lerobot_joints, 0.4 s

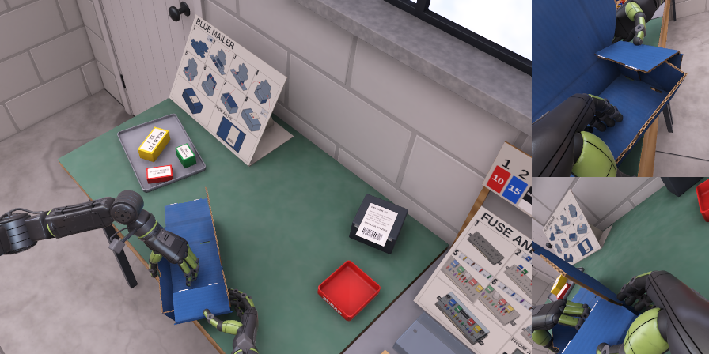R joints 15 22 -9 93 83 -58 30, 501 -90 919, -14 96 -23, 98 10 -18, 63, tips 19 10 124, 21 88 125, 4 89 125, -12 87 121, -27 89 109. L joints 40 30 -42 94 69 -73 -11, 472 70 871, -19 -14 -97, -56 83 -1, 78, tips 16 2 124, 21 -92 125, 4 -92 125, -13 -92 122, -27 -93 108. Torso joints 434. Base. Camera 236 -542 2012, 43 47 -77, 74 -67 0
{"right_j1.pos": 15.5, "right_j2.pos": 21.6, "right_j3.pos": -9.1, "right_j4.pos": 92.9, "right_j5.pos": 83.2, "right_j6.pos": -58.5, "right_j7.pos": 30.1, "right_grip.pos": 66, "right_thumb_x.pos": 19.1, "right_thumb_y.pos": 10.0, "right_thumb_z.pos": 124.4, "right_index_x.pos": 21.0, "right_index_y.pos": 87.5, "right_index_z.pos": 125.2, "right_middle_x.pos": 4.2, "right_middle_y.pos": 89.0, "right_middle_z.pos": 125.1, "right_ring_x.pos": -12.3, "right_ring_y.pos": 87.2, "right_ring_z.pos": 121.2, "right_little_x.pos": -27.0, "right_little_y.pos": 89.0, "right_little_z.pos": 109.2, "left_j1.pos": 40.3, "left_j2.pos": 29.6, "left_j3.pos": -41.7, "left_j4.pos": 94.5, "left_j5.pos": 69.3, "left_j6.pos": -72.6, "left_j7.pos": -11.4, "left_grip.pos": 82, "left_thumb_x.pos": 16.1, "left_thumb_y.pos": 1.5, "left_thumb_z.pos": 124.1, "left_index_x.pos": 20.8, "left_index_y.pos": -91.6, "left_index_z.pos": 125.2, "left_middle_x.pos": 4.1, "left_middle_y.pos": -92.1, "left_middle_z.pos": 125.0, "left_ring_x.pos": -12.6, "left_ring_y.pos": -92.4, "left_ring_z.pos": 122.1, "left_little_x.pos": -27.4, "left_little_y.pos": -92.5, "left_little_z.pos": 108.0, "t1.pos": 433.7, "forward.pos": 0.0, "left.pos": 0.0, "turn_left.pos": 0.0}

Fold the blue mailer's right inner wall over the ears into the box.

{"right_j1.pos": 15.4, "right_j2.pos": 21.4, "right_j3.pos": -9.3, "right_j4.pos": 92.8, "right_j5.pos": 83.1, "right_j6.pos": -58.5, "right_j7.pos": 29.9, "right_grip.pos": 64, "right_thumb_x.pos": 15.2, "right_thumb_y.pos": 11.0, "right_thumb_z.pos": 124.4, "right_index_x.pos": 20.9, "right_index_y.pos": 86.4, "right_index_z.pos": 125.2, "right_middle_x.pos": 3.7, "right_middle_y.pos": 88.5, "right_middle_z.pos": 125.1, "right_ring_x.pos": -12.3, "right_ring_y.pos": 87.4, "right_ring_z.pos": 121.2, "right_little_x.pos": -27.2, "right_little_y.pos": 90.6, "right_little_z.pos": 109.1, "left_j1.pos": 45.5, "left_j2.pos": 26.4, "left_j3.pos": -45.0, "left_j4.pos": 89.6, "left_j5.pos": 68.5, "left_j6.pos": -79.4, "left_j7.pos": -7.9, "left_grip.pos": 68, "left_thumb_x.pos": 15.1, "left_thumb_y.pos": -8.3, "left_thumb_z.pos": 125.1, "left_index_x.pos": 20.8, "left_index_y.pos": -86.8, "left_index_z.pos": 125.2, "left_middle_x.pos": 4.1, "left_middle_y.pos": -89.7, "left_middle_z.pos": 125.0, "left_ring_x.pos": -12.6, "left_ring_y.pos": -85.5, "left_ring_z.pos": 122.1, "left_little_x.pos": -27.4, "left_little_y.pos": -87.6, "left_little_z.pos": 109.0, "t1.pos": 433.4, "forward.pos": 0.0, "left.pos": 0.0, "turn_left.pos": 0.0}
